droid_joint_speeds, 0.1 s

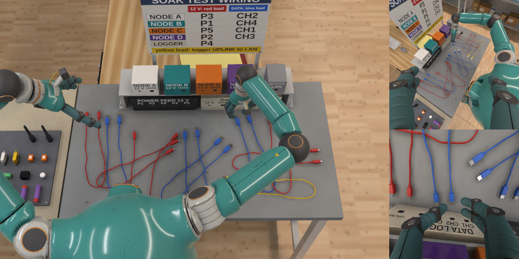R joints 60 88 -45 92 95 -87 -74, 462 -456 955, 3 4 -100, -6 100 4, 25, tips 0 -22 146, 12 20 147, -12 20 147. L joints 130 59 -37 96 -54 96 -71, 295 29 1414, 19 -60 -78, -95 -30 0, 126, tips 0 75 145, 12 -74 147, -12 -74 147. Torso joints 467. Base. Camera -428 -143 2433, 50 -8 -86, -19 -98 -2

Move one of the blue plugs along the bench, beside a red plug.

[-0.08, -0.12, -0.02, -0.57, -0.07, 0.11, -0.59, 0.80, 0.000, 0.000, 0.000, 0.000, 0.000, 0.000, 0.000, 0.000, 0.000, 0.00, 0.00, 0.00, 0.00, 0.00, 0.00, 0.00, 0.00, 0.000, 0.000, 0.000, 0.000, 0.000, 0.000, 0.000, 0.000, 0.000, 0.000, 0.000, 0.000, 0.00]
